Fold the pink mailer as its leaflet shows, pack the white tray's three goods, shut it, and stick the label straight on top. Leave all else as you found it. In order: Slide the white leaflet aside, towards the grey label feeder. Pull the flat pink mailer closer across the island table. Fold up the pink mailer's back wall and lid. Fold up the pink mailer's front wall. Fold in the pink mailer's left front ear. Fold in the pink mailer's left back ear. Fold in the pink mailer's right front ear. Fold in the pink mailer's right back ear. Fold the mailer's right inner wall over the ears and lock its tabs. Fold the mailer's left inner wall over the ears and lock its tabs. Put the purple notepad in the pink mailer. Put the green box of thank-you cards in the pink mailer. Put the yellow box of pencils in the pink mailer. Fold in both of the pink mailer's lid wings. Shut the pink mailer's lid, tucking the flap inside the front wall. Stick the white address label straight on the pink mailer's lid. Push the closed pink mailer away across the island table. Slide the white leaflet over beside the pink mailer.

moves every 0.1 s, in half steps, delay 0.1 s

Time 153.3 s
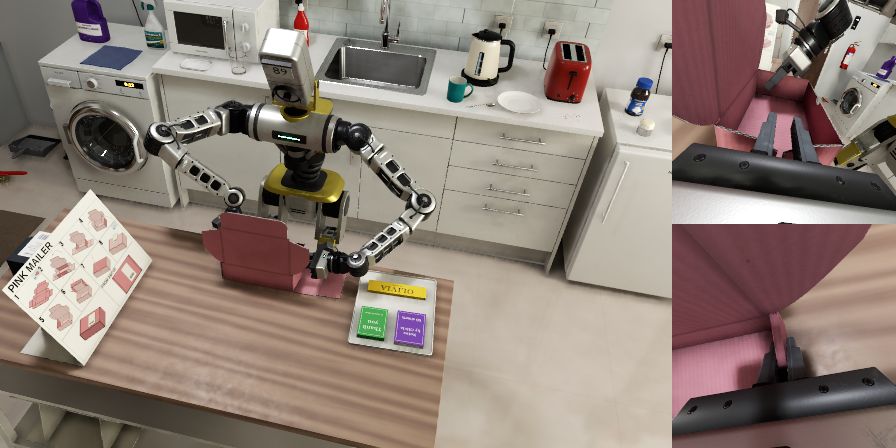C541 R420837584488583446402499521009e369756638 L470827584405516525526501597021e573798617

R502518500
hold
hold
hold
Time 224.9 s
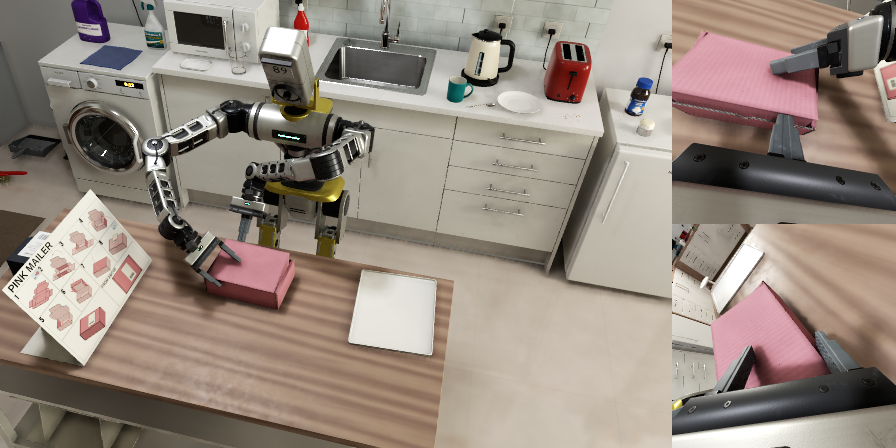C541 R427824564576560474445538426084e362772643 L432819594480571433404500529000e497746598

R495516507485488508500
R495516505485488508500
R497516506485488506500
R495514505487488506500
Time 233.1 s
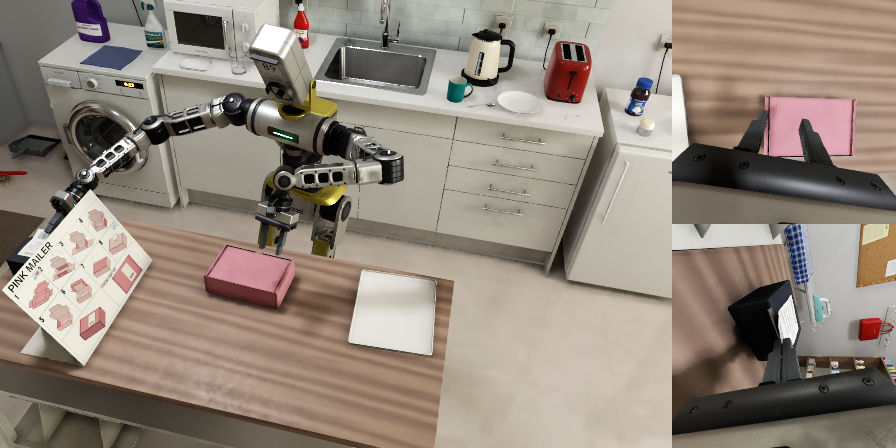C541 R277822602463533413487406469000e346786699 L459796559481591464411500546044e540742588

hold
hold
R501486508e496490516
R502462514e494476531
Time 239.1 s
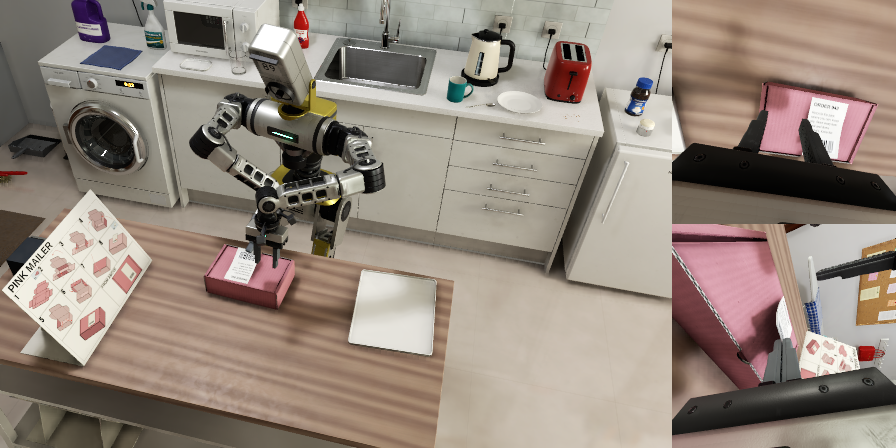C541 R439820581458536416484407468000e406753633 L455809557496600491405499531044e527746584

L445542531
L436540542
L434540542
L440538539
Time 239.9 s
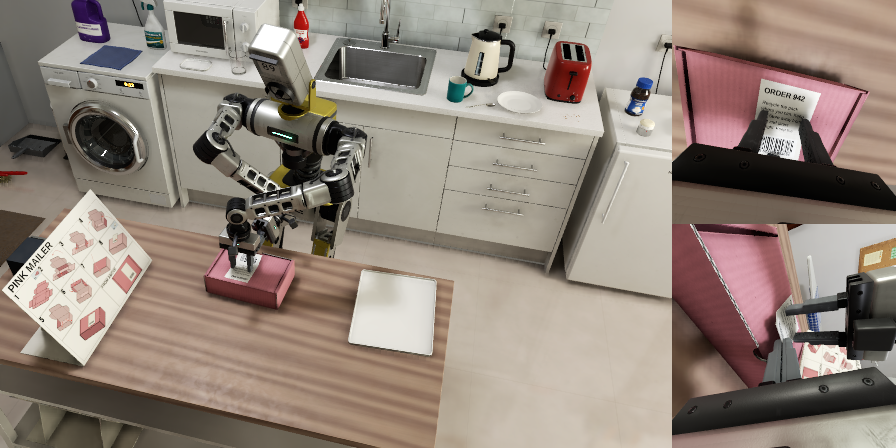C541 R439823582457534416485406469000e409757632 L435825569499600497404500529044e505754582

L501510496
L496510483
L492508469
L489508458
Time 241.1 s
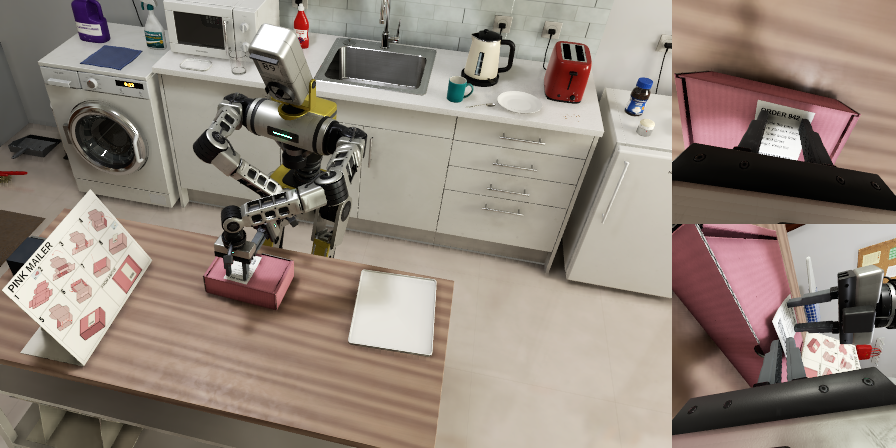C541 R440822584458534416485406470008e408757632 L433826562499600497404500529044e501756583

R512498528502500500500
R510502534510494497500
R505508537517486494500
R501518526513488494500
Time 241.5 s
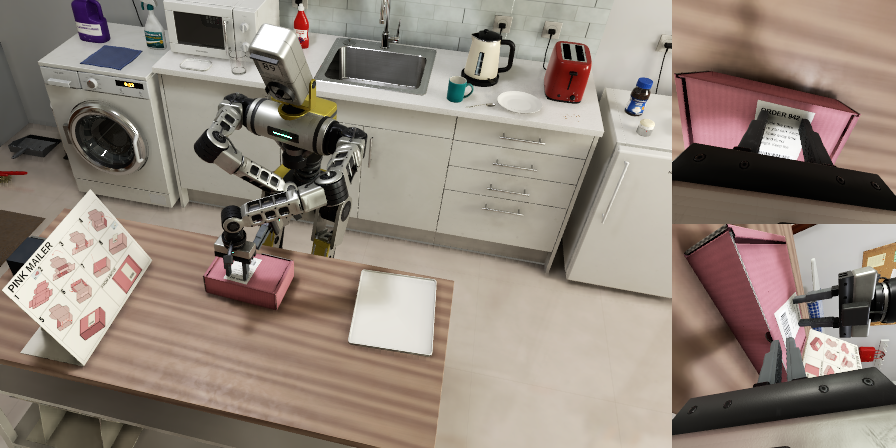C541 R443822591461538416484408465008e409756632 L433826562499600497404500529044e501756583

R499530510509492495500
R499536496
R495534489 L502508500
R497520492 L508508517e508490499
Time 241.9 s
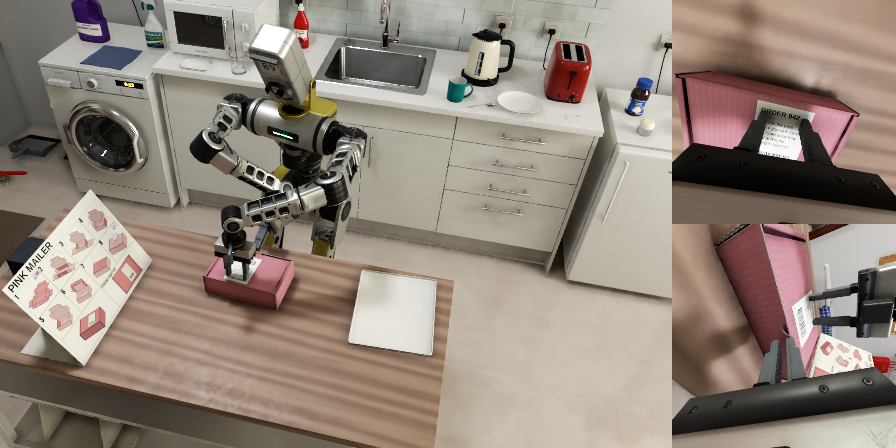C541 R443828593467544417484410459008e406757632 L433826562499600497404500529044e501756583

L513510538
L517510553
R500500498 L519510557
L517510557
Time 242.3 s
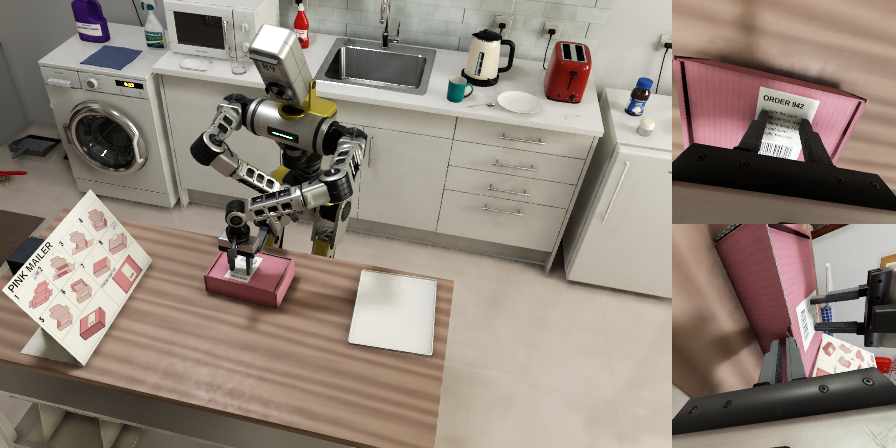C541 R442830593467544417484410459008e406759632 L435826569499600495404500529044e504754583

L519510557
L519508557
L517510553
L511508536
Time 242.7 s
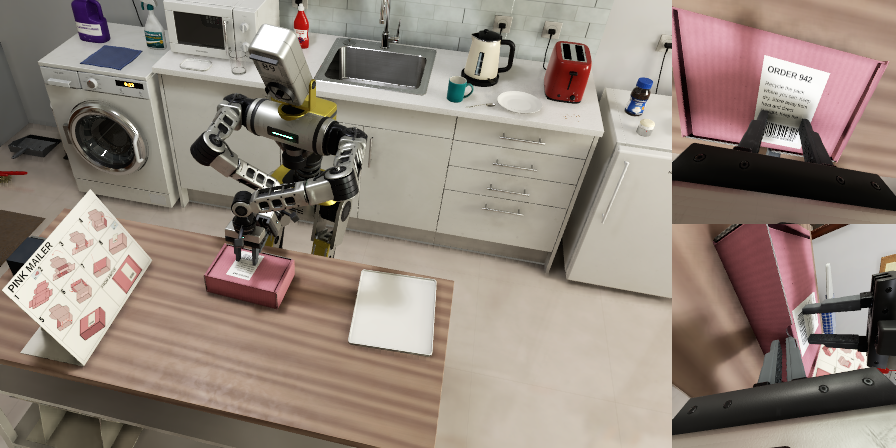C541 R442830593467544417484410459008e406759632 L438826580499600495404500529044e508752582

hold
hold
hold
R482484512498502498500 L503488504
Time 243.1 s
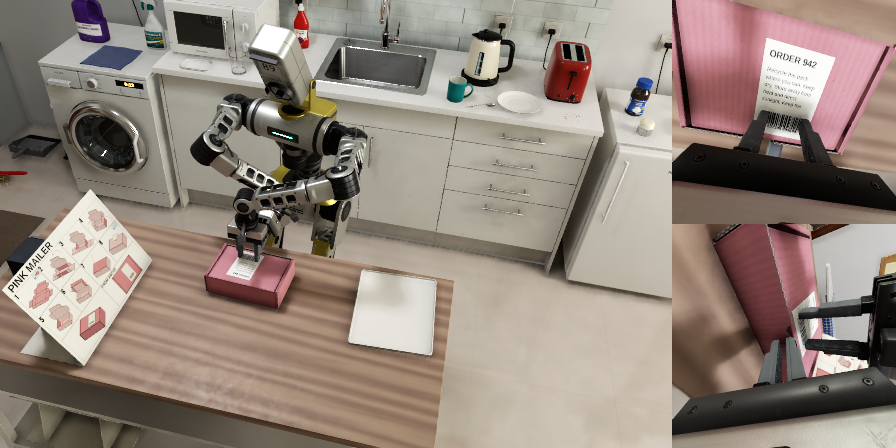C541 R442830593467544417484410459008e406759632 L439826582499600496404500529044e509751582

R460468525499504494509 L506470503
R435462522496506481500e428456525 L508460499
R416462511494510469512 L512464500
R403464503493512461500 L512468498
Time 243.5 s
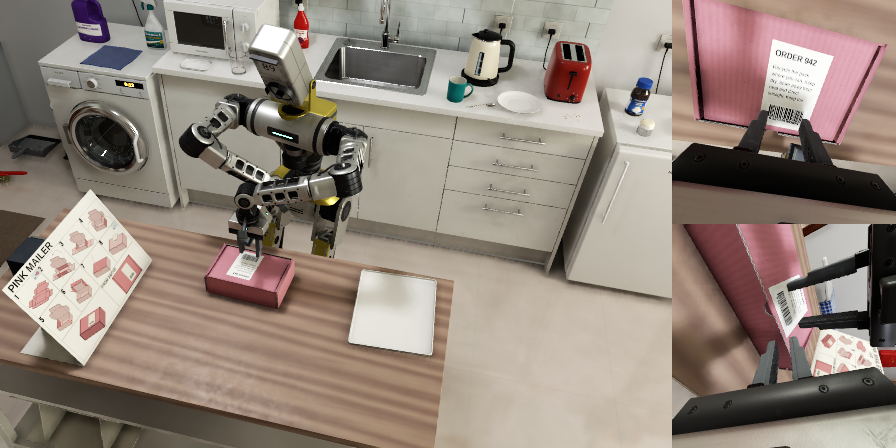C541 R432823596468545417474411462025e398753635 L441821583499600496404500529044e511749583

R399464501493514459509 L514472500498500500513
R397464503493514461500 L518478515492500503500
R399464503493514461506 L524484529483500506514
R400466505494514457500 L524492535477500507500
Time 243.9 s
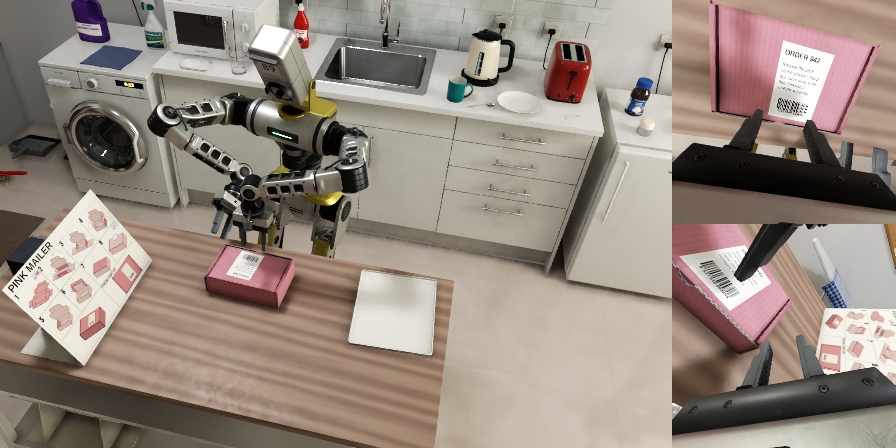C541 R411816597474550417445422470040e371746651 L444815585497600492404499529070e515745583

R402470507492514455503e398522644 L521498537477500507513e513470512
R408478510492516453500e412556650 L515510536477498505500e497476508
R414484511492516453500e437572643 L511518536477498505509
R416486511490516454500e460568634 L506528531479500505500
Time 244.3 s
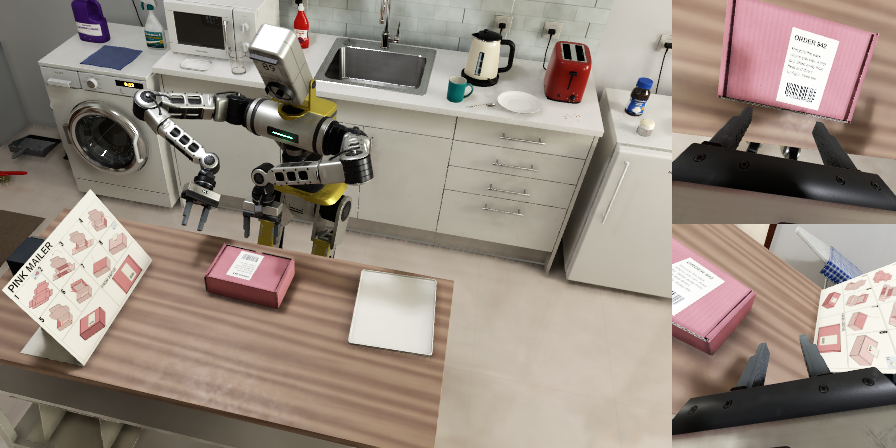C541 R391810599483553417419444481043e350751681 L448816592493596475404500529093e518740585

R418486513490516454504e480548618 L503534525483502506503
R420486514492516455500 L498542512487500504500
R422486514492516453500 L498548502490500503500
R422488514492516453500 L497552496492500501500
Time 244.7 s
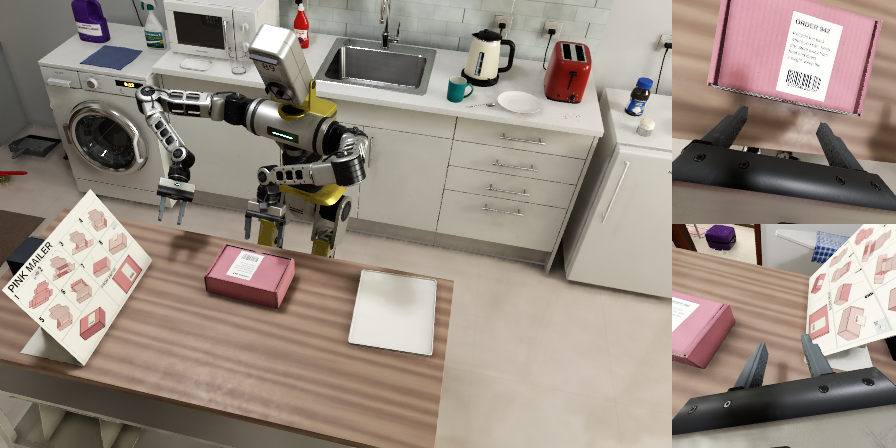C541 R374807601491552415404474495047e344761707 L448823596489592463404500529096e512741585

R420488514492516453504 L495548493494500501500
R422486512492516455500 L495540493e482520496
R424486512492516455500 L497528496498500502500
R430488513491514459500 L500516498
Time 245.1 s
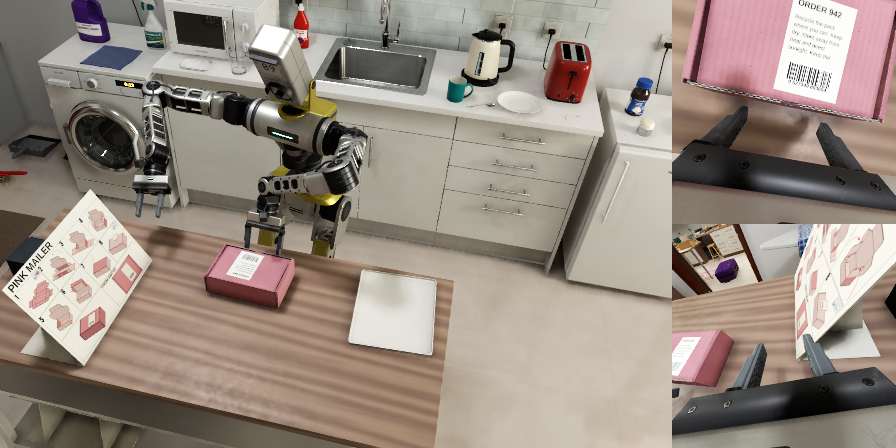C541 R357804604498549413401509507051e345763721 L448833595488591460404500529096e507747584

R434490511493512461500
R438492510495512463505
R438490510495512465500
R442492511495512465500
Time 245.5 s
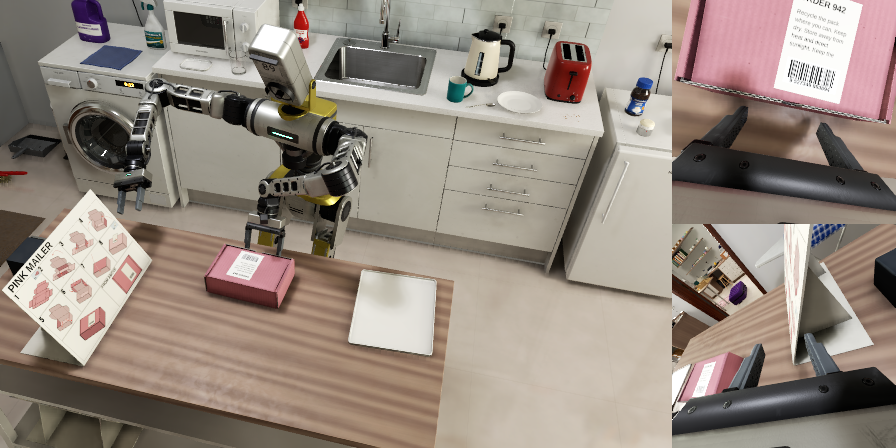C541 R343802607503544410408537515056e347764726 L448834595488591460404500529096e507748584

R461492507495508475500
R486496502
hold
hold
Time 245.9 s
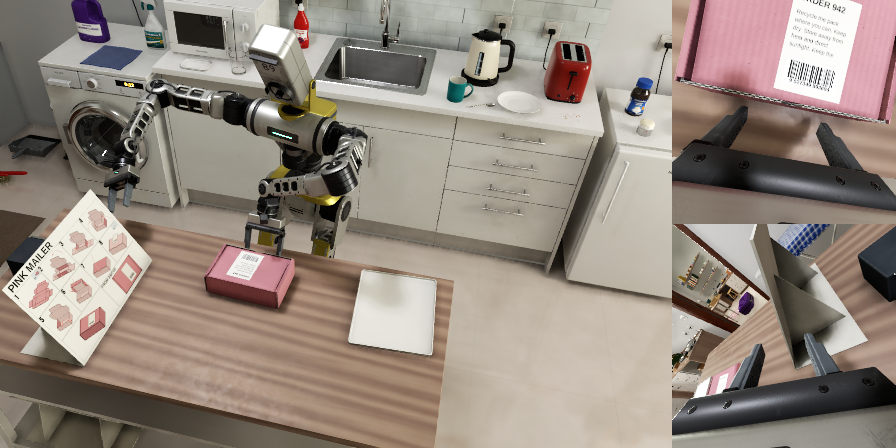C541 R336801608505541409415550518056e347765728 L448834595488591460404500529096e507748584

hold
R500500500
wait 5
R501512476 L494500485
R502522452 L490500466
R504528438e484502439 L487500446498498500500
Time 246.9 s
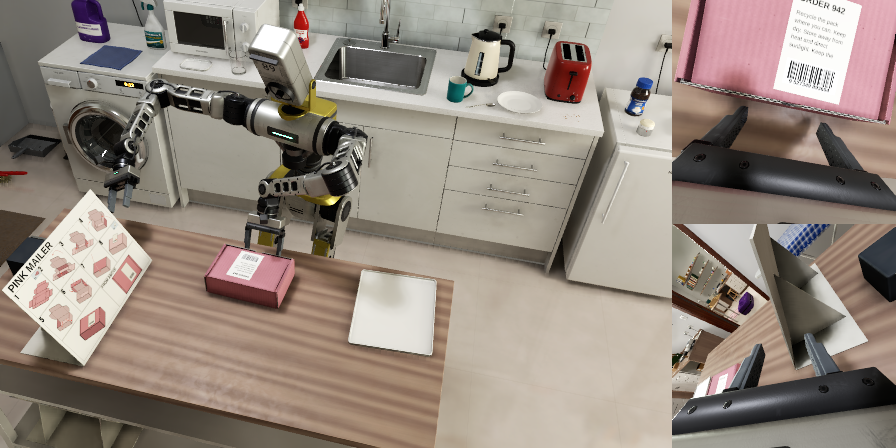C541 R336801606505541409415550518056e347765726 L447834594488591459404500529096e507748583

R504526442 L487500434496496501500
R502522454 L485500427496494501500e506502499
R501516462 L485500427496494501500e504500499
R500514468 L485500429496496501500e502504498
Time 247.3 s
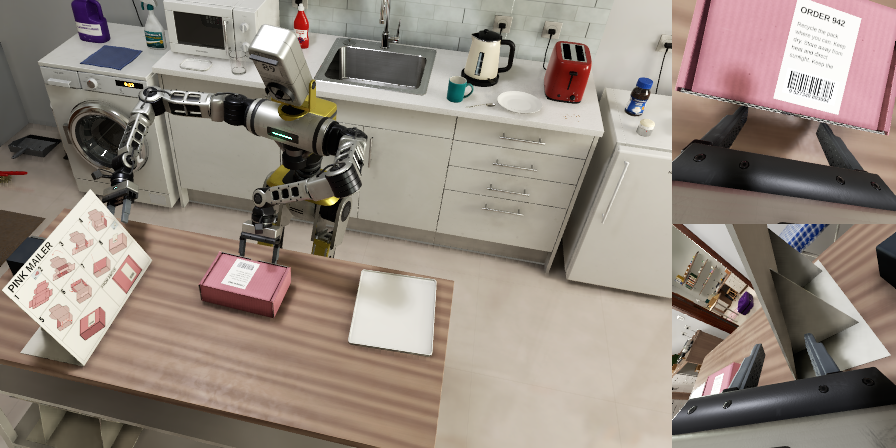C541 R337807594505541409415550517056e344766713 L444834581489590458404500526096e509749583

R502514472 L485500427494496501500e500508498
R502508484 L487500428494496501500e500508498
L487500430496496501500e494508499
L487498428496494501500
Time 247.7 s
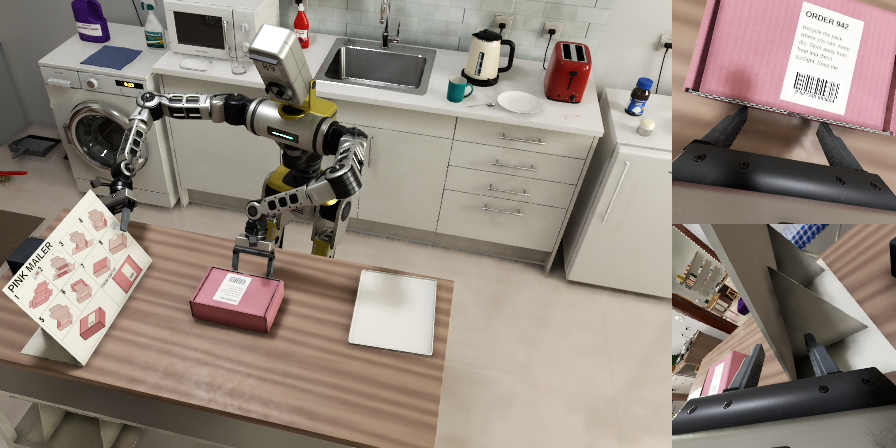C541 R337809589505541409415550518056e344767707 L441834566489588454403500523096e509750583

R500500500 L487498428496494501500
L487500428496496501500
L489500428496496501500
L489500428494496501500
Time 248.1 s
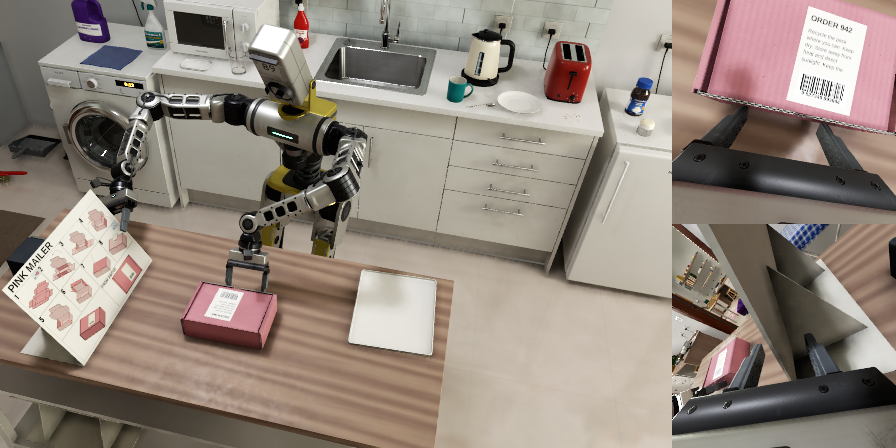C541 R337809589505541409415550518056e344767707 L439834550490587452402500520096e508753582

L491500428494498501500
L491500428496498501500
L495498429496498501500
L495498443496500501500
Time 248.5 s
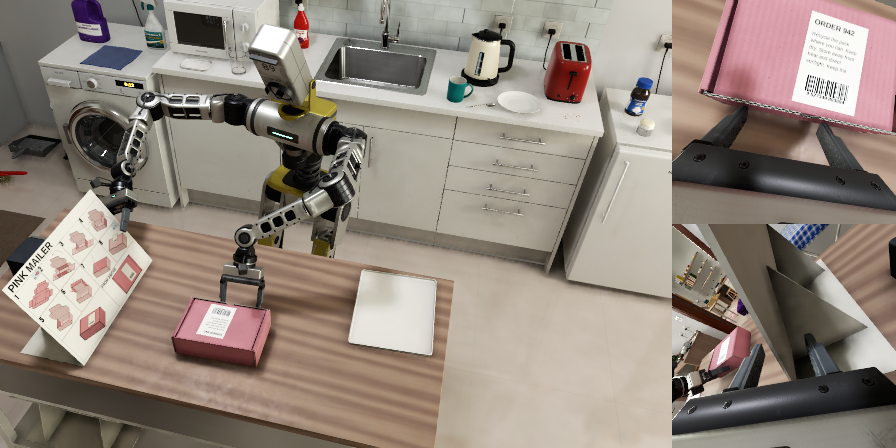C541 R337809589505541409415550518056e344767707 L437834535491585449402500518096e504757582

L497500459496500501500
L497500477e492500503
hold
hold
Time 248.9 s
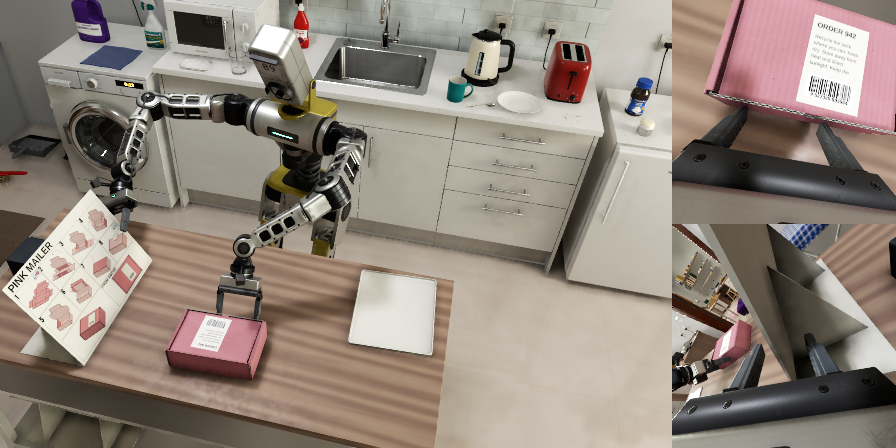C541 R337809589505541409415550518056e344767707 L436834526490584447402500517096e502760582

hold
R500500500500500500460 L512478528
R500500500500500500460 L527454554
R500498502500500500460 L553438557502502500500
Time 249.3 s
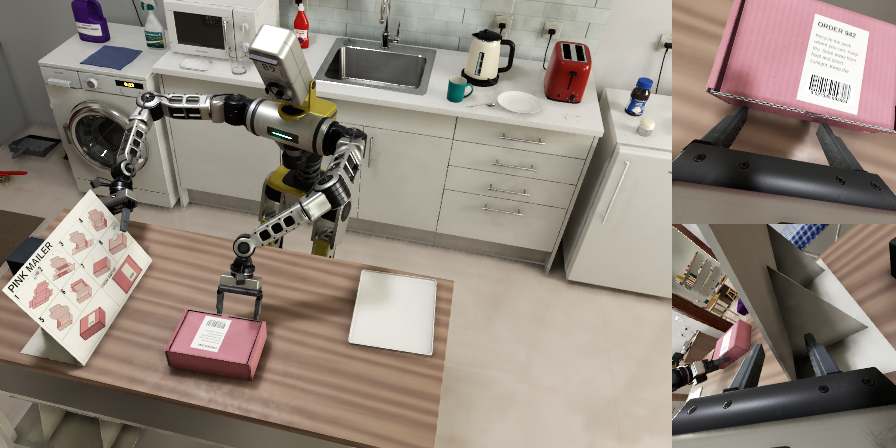C541 R337810589505541409415550518051e344767707 L437833527490584446402500517096e503757582

R500500500500500500480 L574438548504504499503
L587436542504504499500
L593434543504504499500
L599432543504502499500e611460531
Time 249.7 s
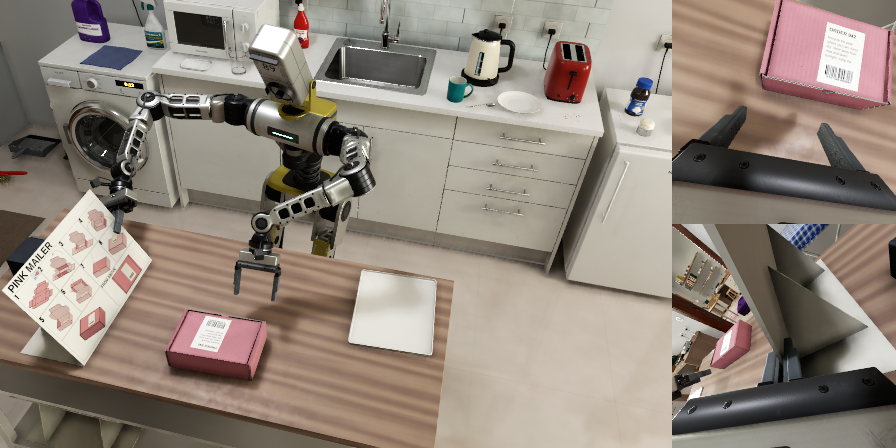C541 R337809589505541409415550518003e344767707 L451819538489584448402500520099e522746583

R500502500500500500500 L599434541504502499500e614472539
L601440542504504499500e620504542
L607446542504502497504e621524548
L611454543e619528560
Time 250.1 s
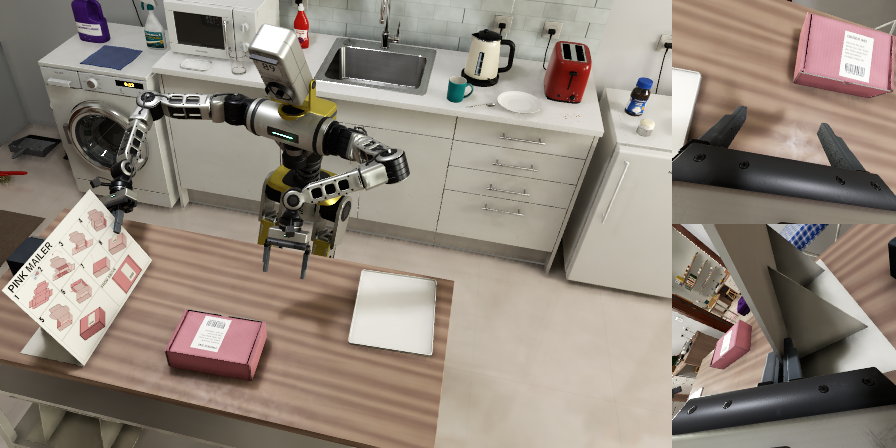C541 R337809589505541409415550518003e344767707 L472805547488586450402499522099e547742591

L614462541502500498500
L616468541
L618472540502500498504
L618474542
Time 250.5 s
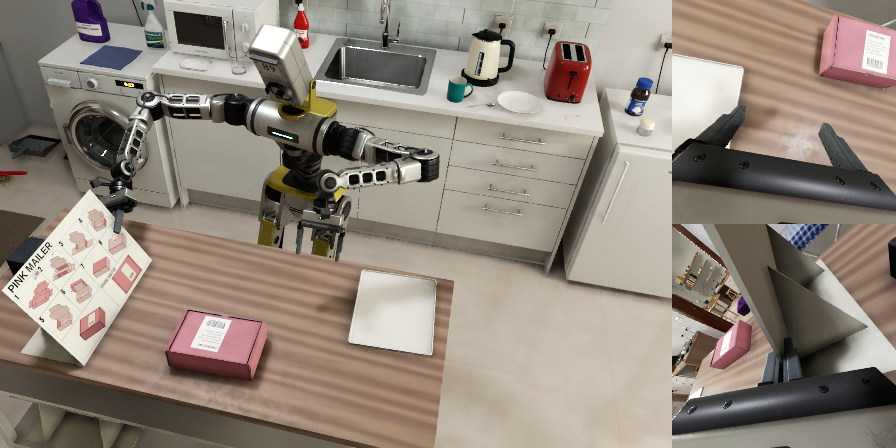C541 R337809589505541409415550518003e344767707 L495796556488586451403500522103e571751605

L618474542502500498503
L620474540
L612476539
L569486525
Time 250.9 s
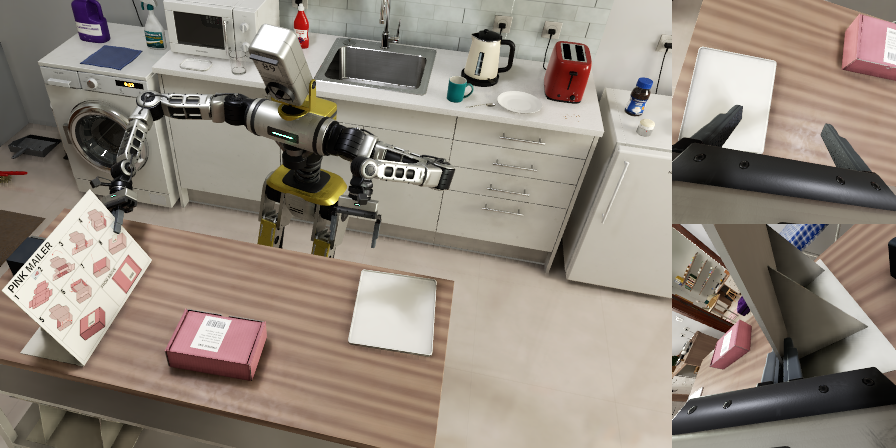C541 R337809589505541409415550518003e344767707 L520790565488586451403500523110e584773623

L525496509
hold
hold
R510500530500492500500 L502502500500500500500
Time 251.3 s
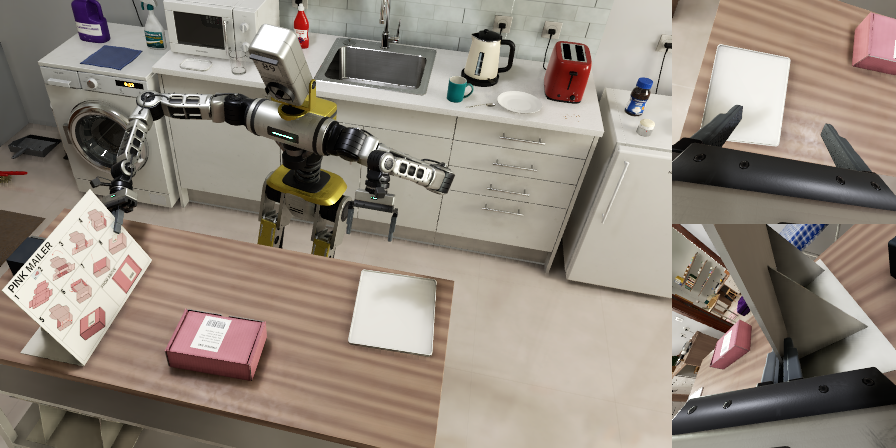C541 R337809589505541409415550518003e344766707 L529788568489587451403500523110e586780629

R518500559500482500500
R520498575500476500500 L500498502
R518498575500474500500
R511498566500472500500
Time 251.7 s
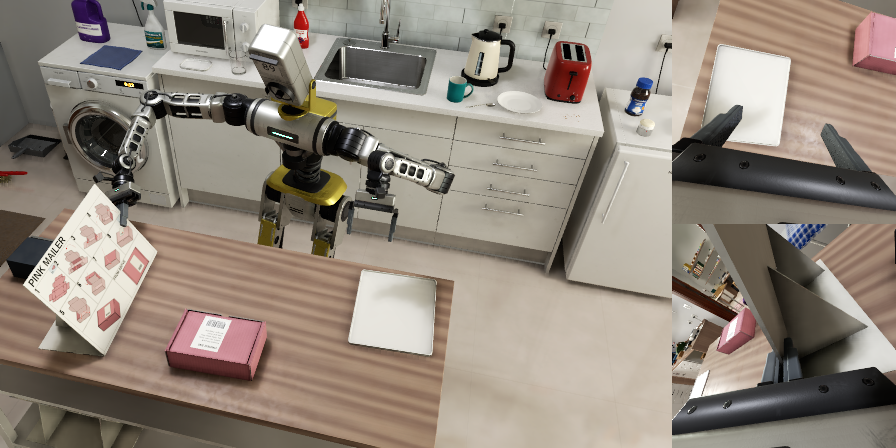C541 R340809599515541410414550508003e345770717 L529789568488587451403500523110e586780629

R504498559500470500500
R497498550500468500500
R494498544500468500500
R489498537500468500500
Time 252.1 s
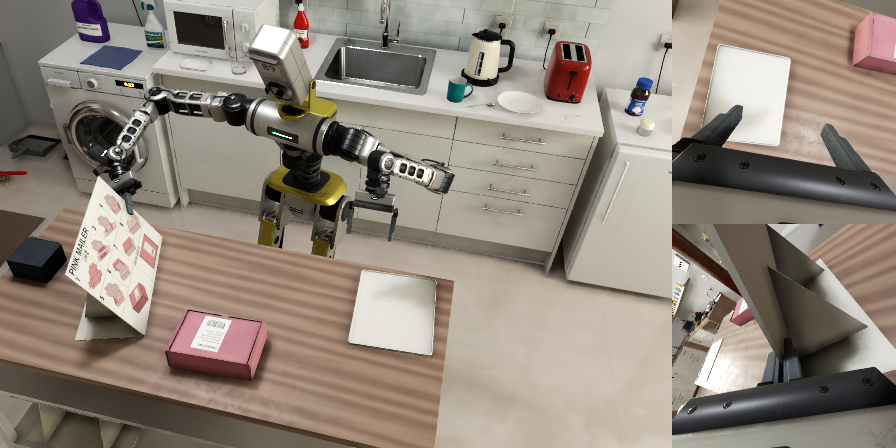C541 R342809612535541416414550489003e346771724 L529788568489587451403500523110e586780629

R490498533498468500500
R492498529498468500500
R495498526498470500500
R501498522498470500500
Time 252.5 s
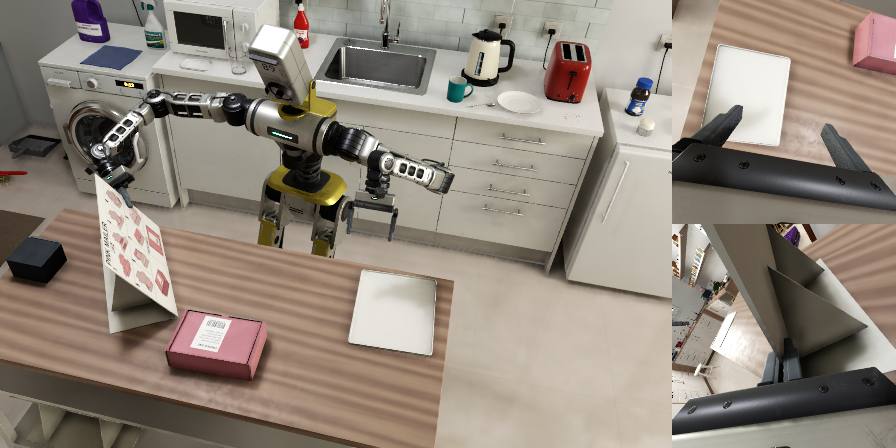C541 R339809619555541427420550468003e345772720 L529788568489587451403500523110e586780629

R506498517498470500500
R510498513498468500500
R515498510498468500500
R520498505498468500500
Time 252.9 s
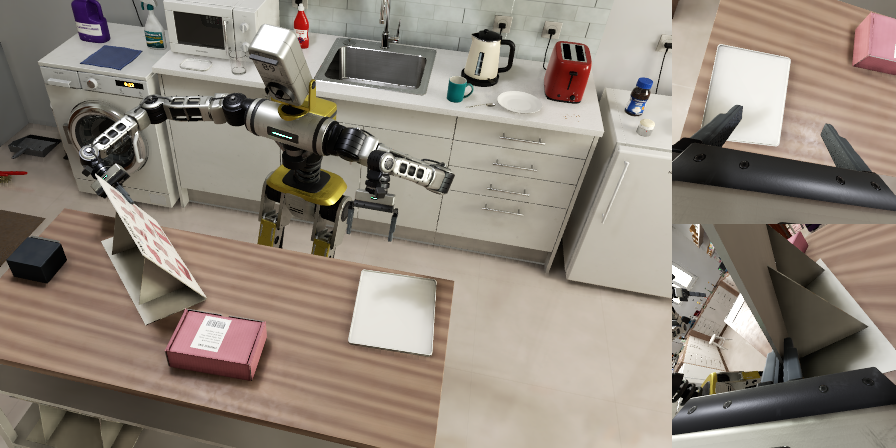C541 R340809624570541442429550450003e344774712 L529788568489587451403500523110e586780629

R524498501498468500500
R533500494500468498500
R540500489500470498500
R551500480498470500500e504500452
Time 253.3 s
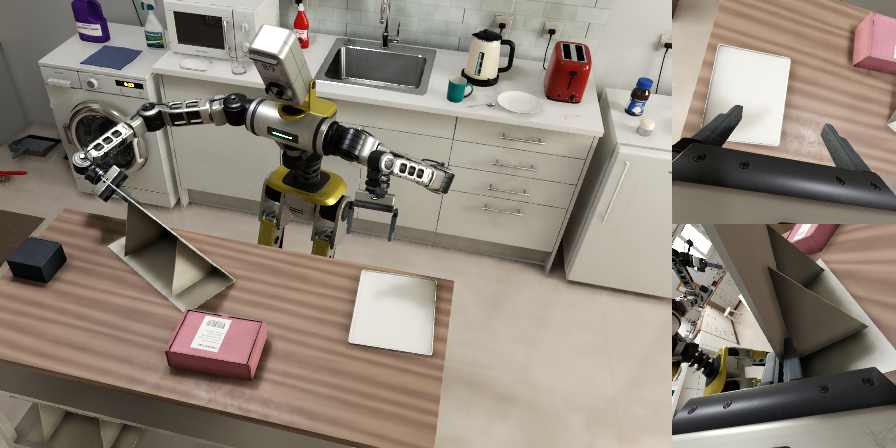C541 R345809624582541461444550434003e344775702 L529788568489587451403500523110e586780629

R558498473498472498500e506496452
R563498466498476498500
R563498462498484498500
R563498462498488498500
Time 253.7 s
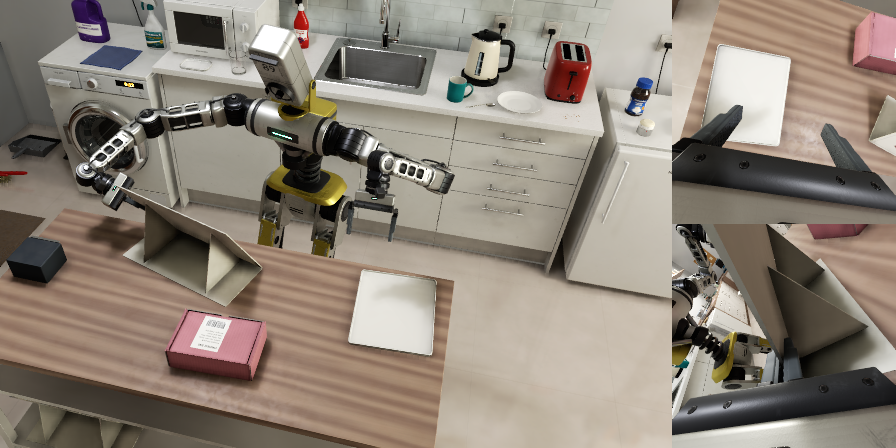C541 R357809618588541478458550424003e345775691 L529789568489587451403500523110e586780629

R563498462498490498500
R564498460498492498500
R562498460498494498500
R562498460499494496500
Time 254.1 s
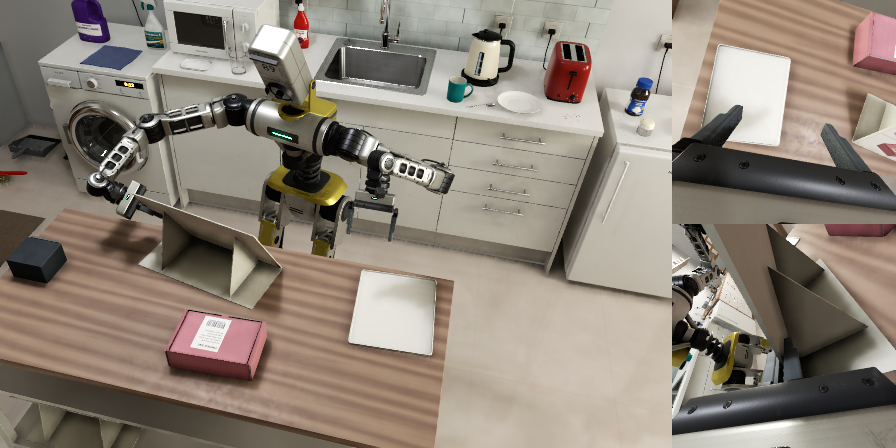C541 R371809610590541485464550421003e347776685 L529789568489587451403500523110e586780629

R562498460
R562498460498496498500
R560498459498496498500
R562498460
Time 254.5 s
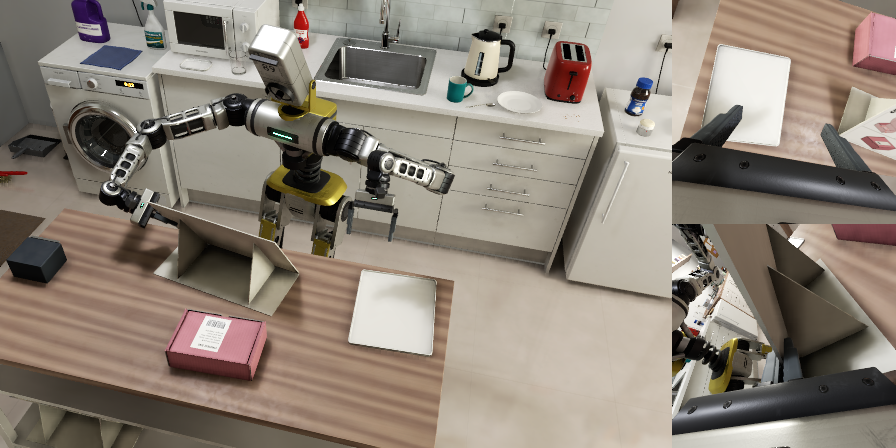C541 R384809601590541488467550420003e350777678 L529789568489587451403500523110e586780629

R562498460498498498500e518498458
R555498465498496498500
R544498470
R526498483
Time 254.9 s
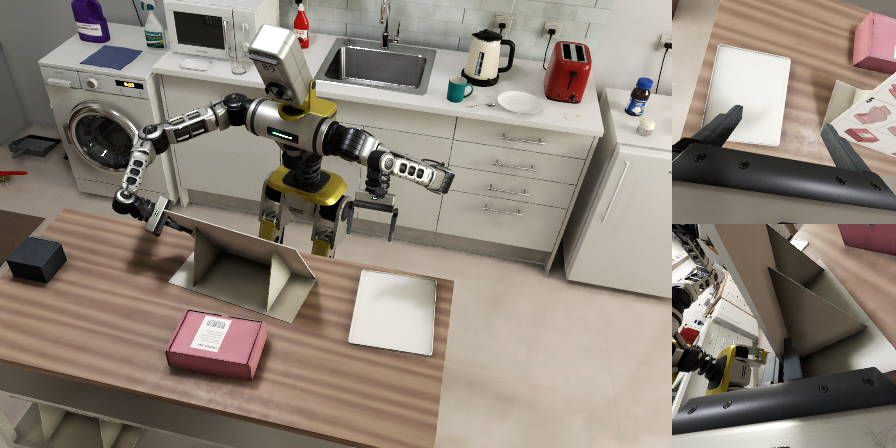C541 R397809593591541491469550419003e354777669 L529788568489587451403500523110e586780629

R509498495
hold
hold
R500498500500500498540
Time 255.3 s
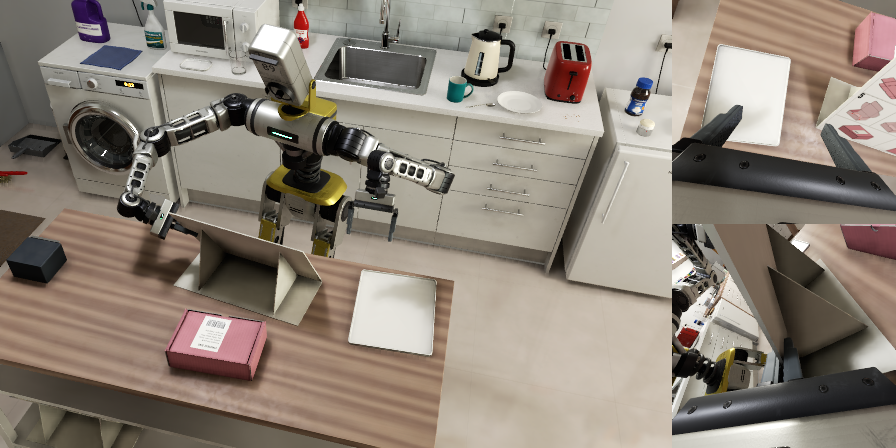C541 R400809591591541491469550419003e355777667 L529789568489587451403500523110e586780629

R500498500500500498540
R500502500500500500524
hold
R494498501
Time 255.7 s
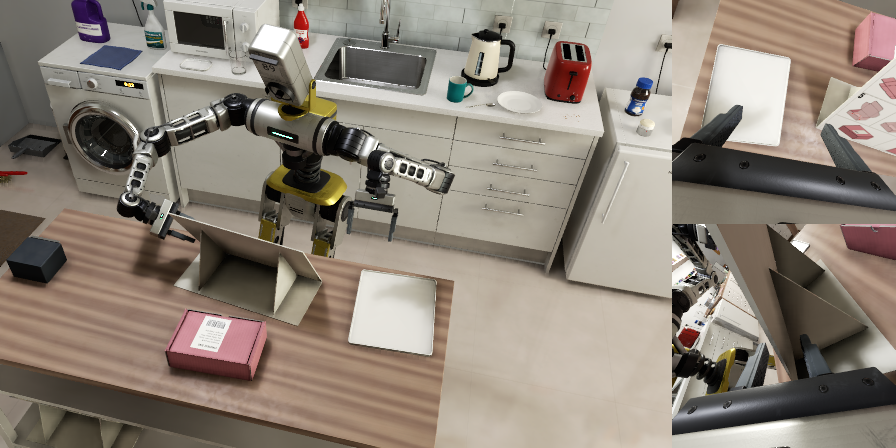C541 R400809591591541491469550419044e355777667 L529789568489587451403500523110e586780629

R467486504
R437472506500500500513
R424462508
R426458510500498498525
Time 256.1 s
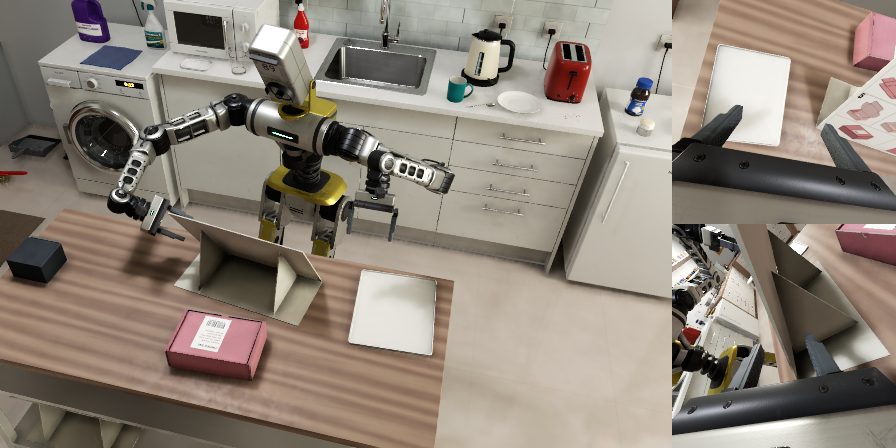C541 R391805592591541491469550419057e355776667 L529789568489587451403500523110e586780629

R430454513
R434450513500500500527
R435446516
R441448517
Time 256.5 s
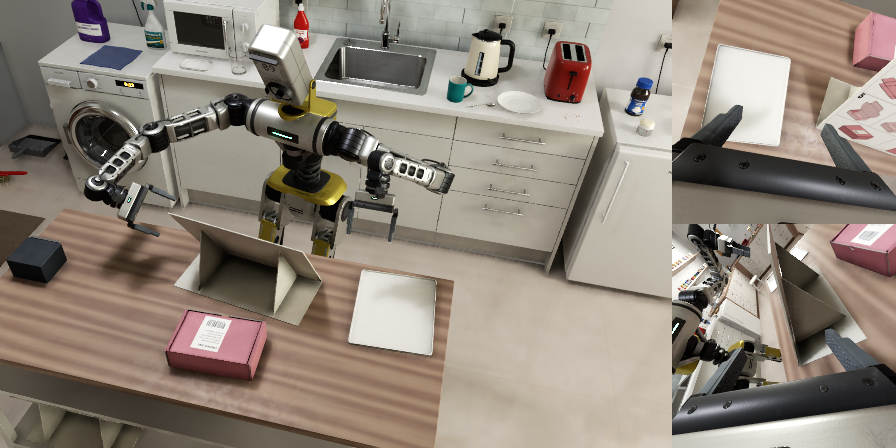C541 R376794594591540491470550419110e355771665 L529789568489587451403500523110e586780629

R464468509
hold
R500500500
hold
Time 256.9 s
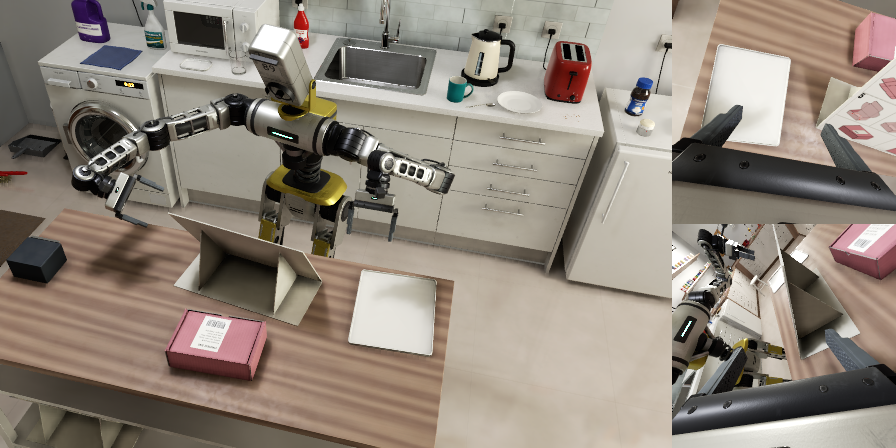C541 R370789596591541491470550419110e357768663 L529789568489587451403500523110e586780629

hold
hold
hold
hold
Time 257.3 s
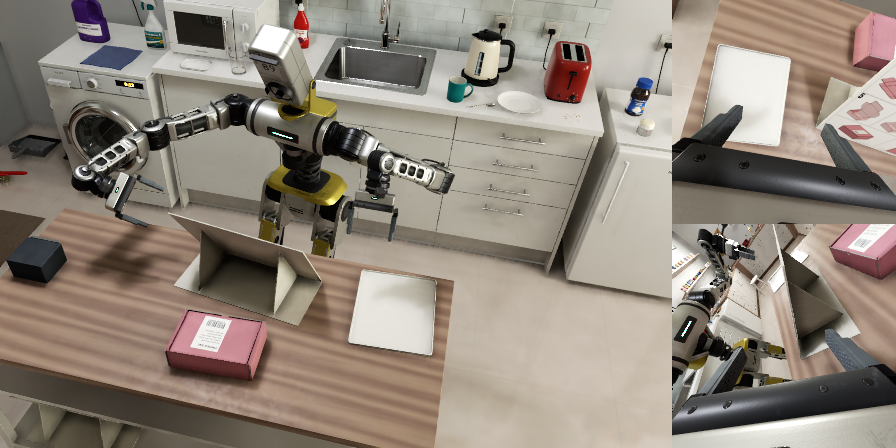C541 R370789596591541491470550419110e357768663 L529789568489587451403500523110e586780629

hold
hold
hold
hold
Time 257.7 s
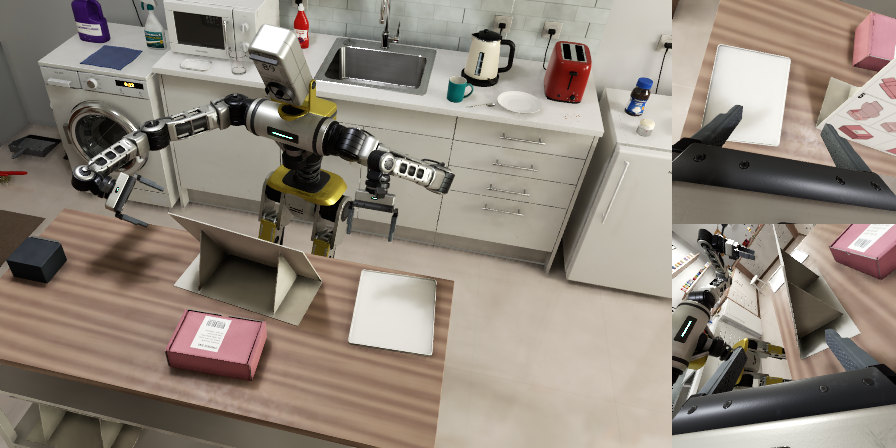C541 R370789596591541491470550419110e357768663 L529789568489587451403500523110e586780629

done
